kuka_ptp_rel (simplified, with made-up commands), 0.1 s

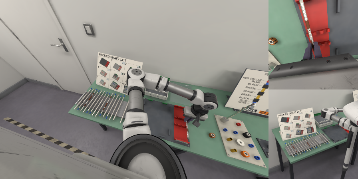R joints -24 90 97 121 94 84 83, 572 -247 862, 1 0 -100, 1 100 0, 9. Torso joints 649. Base. Head 16 49. Camera 245 22 1438, 64 18 -75, 28 -96 0

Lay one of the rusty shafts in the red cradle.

PTP_REL {A1 0.24, A2 -0.49, A3 0.78, A4 -0.01, A5 0.81, A6 -0.40, A7 -0.32}
GRIP(0.0)
